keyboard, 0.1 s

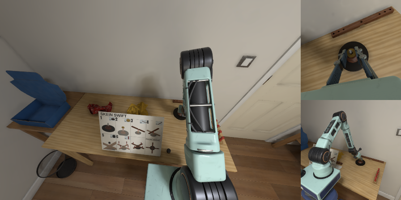R 284 707 552, 18 77 62, 96 -1 -27, 31. Base. Camera 780, 0 73 69, 100 0 0

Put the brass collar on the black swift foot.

> x31
